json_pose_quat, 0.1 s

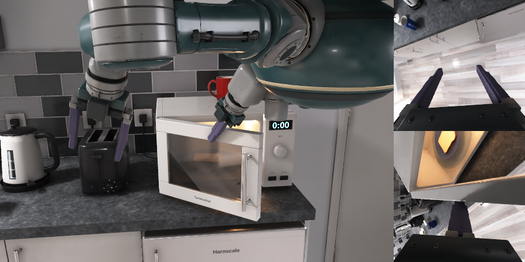R 366 -121 1171, 62 -12 -78, -76 16 -63, 0. L 330 306 1260, 44 -8 -89, -73 -61 -31, 80. Camera -242 681 1479, 62 -74 -27, -77 -64 -1
{"right": {"position": [0.366, -0.121, 1.171], "rotation": [0.214, -0.597, 0.730, -0.256], "gripper": 0.000}, "left": {"position": [0.330, 0.306, 1.260], "rotation": [0.067, -0.869, 0.438, -0.220], "gripper": 0.080}}

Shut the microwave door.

{"right": {"position": [0.355, -0.174, 1.173], "rotation": [0.207, -0.570, 0.747, -0.273]}, "left": {"rotation": [0.068, -0.869, 0.438, -0.220]}}
